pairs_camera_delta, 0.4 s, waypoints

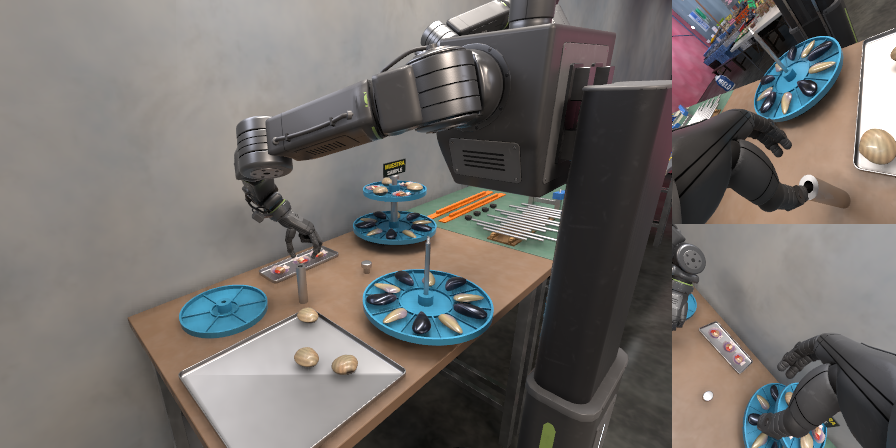R 168 -276 980, 5 93 36, -78 -19 59, 49, tips 13 9 104, 20 70 105, 5 70 105, -8 34 55, -18 33 50. L -86 79 981, 5 93 36, -100 3 7, 42, tips 12 -12 104, 20 -66 105, 5 -67 105, -8 -33 56, -18 -32 50. Base. Camera 566, -5 -93 -35

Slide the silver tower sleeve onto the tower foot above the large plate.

R: position x=+0 y=+0 z=+0 rotation rx=-0.1 ry=+0.0 rz=+0.0 grip=+1 thumb thumb_x=+0 thumb_y=+0 thumb_z=+0 index index_x=+0 index_y=+0 index_z=+0 middle middle_x=+0 middle_y=+0 middle_z=+0 ring ring_x=+0 ring_y=+0 ring_z=+0 little little_x=+0 little_y=+0 little_z=+0 | L: position x=-8 y=+34 z=+21 rotation rx=-0.2 ry=-2.6 rz=-0.3 grip=+1 thumb thumb_x=+0 thumb_y=+0 thumb_z=+0 index index_x=+0 index_y=+0 index_z=+0 middle middle_x=+0 middle_y=+0 middle_z=+0 ring ring_x=+0 ring_y=+0 ring_z=+0 little little_x=+0 little_y=+0 little_z=+0 | base forward=+0 left=+0 turn_left=+0.0
